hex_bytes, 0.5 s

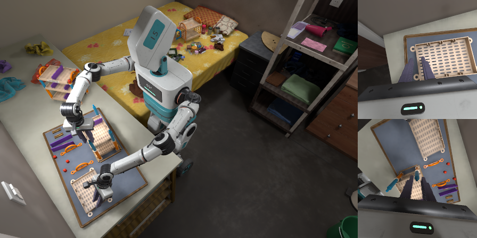R -459 969 575, 0 100 -1, -99 0 -11, 27. L -401 1152 300, -36 88 -29, -63 0 77, 27. Base. Camera 1218, 2 80 60, 100 -3 0

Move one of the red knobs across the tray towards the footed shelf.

895A026D97E9965959CA5800800800800800800C9C800800800
